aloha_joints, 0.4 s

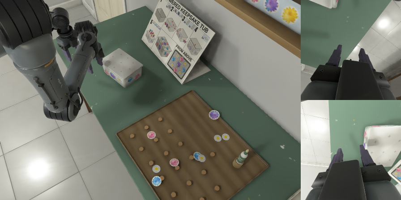R joints -4 -2 -37 101 -27 -100 -35, 301 26 126, 0 0 -100, 99 15 0, 55. L joints -25 1 -9 120 -22 -96 -51, 277 168 126, 0 0 -100, -99 -16 0, 56. Torso joints 606. Base. Camera -54 -726 923, 41 43 -81, 71 -70 -1
[-0.429, 0.025, -0.153, 2.101, -0.380, -1.678, -0.885, 0.59, -0.075, -0.040, -0.649, 1.755, -0.473, -1.738, -0.612, 0.58, 0.606, 0.000, 0.000, 0.000]

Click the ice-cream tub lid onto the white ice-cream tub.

[-0.455, 0.268, -0.292, 2.145, -0.372, -1.410, -0.737, 0.17, -0.151, 0.101, -0.614, 1.856, -0.471, -1.475, -0.578, 0.18, 0.606, 0.000, 0.000, 0.000]
